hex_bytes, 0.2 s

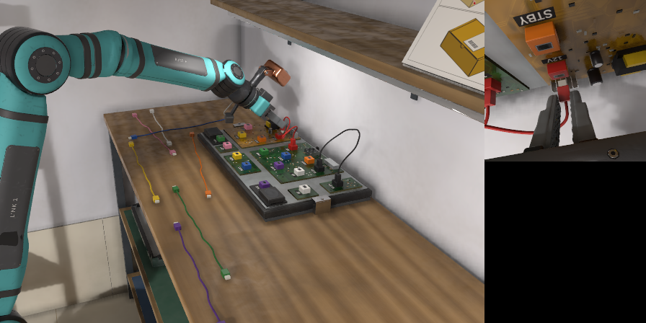R 106 533 1453, 69 67 27, -36 0 93, 13. Base. Camera 616, 0 41 91, 100 1 0

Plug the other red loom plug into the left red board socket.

8297FD7E4800800800E82800800800
